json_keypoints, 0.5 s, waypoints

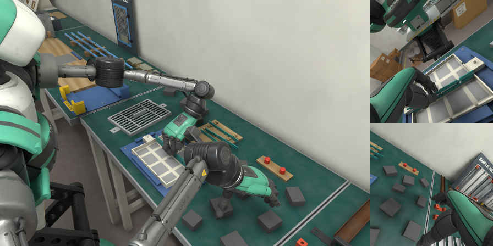R 497 -316 142, 0 0 -100, 100 1 0, 96, tips 15 -12 123, 21 106 124, 4 106 125, -13 107 122, -28 104 102. L 462 26 46, -6 -1 -100, 97 25 -6, 0, tips 15 -40 124, 24 -54 126, 7 -54 125, -10 -40 63, -21 -39 57. Base. Camera 215 -658 670, 32 75 -58, 92 -40 -2
{"right": {"points": [497.6, -316.3, 262.0, 439.1, -316.8, 142.3, 555.1, -315.7, 141.8], "thumb": [14.9, -12.0, 123.1], "index": [21.1, 105.6, 124.2], "middle": [3.9, 106.3, 125.3], "ring": [-12.5, 106.7, 121.6], "little": [-28.2, 104.4, 102.2]}, "left": {"points": [470.1, 27.5, 166.1, 472.1, 28.9, 45.7, 452.8, 23.8, 47.0], "thumb": [14.9, -40.0, 124.4], "index": [23.9, -53.7, 126.0], "middle": [6.7, -54.4, 125.1], "ring": [-9.5, -39.9, 62.7], "little": [-20.7, -39.2, 56.6]}, "base": [0.0, 0.0, 0.000]}

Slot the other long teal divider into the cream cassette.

{"right": {"points": [497.3, -316.1, 262.7, 438.9, -316.6, 142.9, 554.9, -315.5, 142.5]}, "left": {"points": [431.7, 18.6, 170.6, 433.9, 20.0, 50.2, 414.5, 15.3, 51.5], "thumb": [15.9, -47.6, 122.2], "index": [23.5, -50.3, 125.6], "middle": [6.4, -50.3, 123.3], "ring": [-9.5, -40.0, 58.9], "little": [-20.6, -39.4, 54.1]}, "base": [0.6, 0.3, 0.000]}
